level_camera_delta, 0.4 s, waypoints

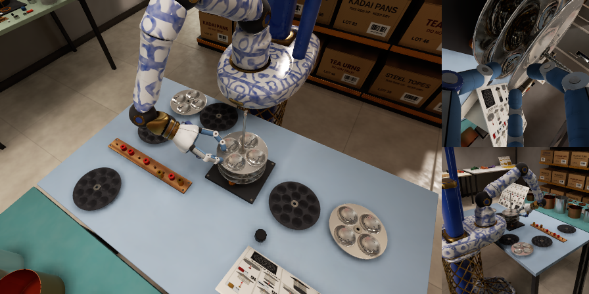R -25 601 397, 82 53 -21, 51 -85 -14, 34, tips 0 -27 147, 20 12 147, -21 12 147. Base. Camera 1515, -2 82 58, 100 3 0

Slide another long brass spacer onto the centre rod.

R494500501500500500501t500501500i501500500m500500500 B500500500
